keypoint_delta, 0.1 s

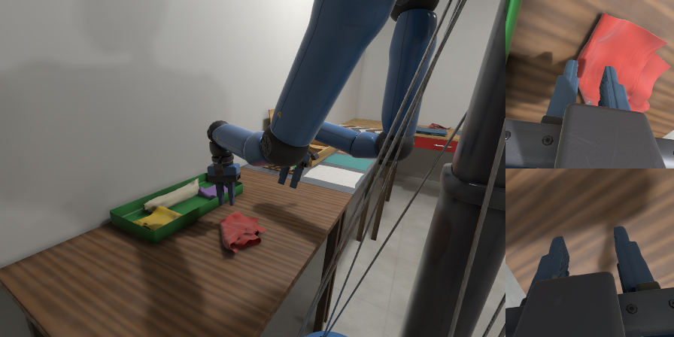R 143 354 901, -27 90 -33, -62 10 77, 49. L -68 380 786, 11 99 -6, 97 -12 -22, 26. Base. Camera 456, 1 32 95, 100 -4 0

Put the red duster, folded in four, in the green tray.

R500498498499503506511504503 L514494498498502509487500498 B500500500
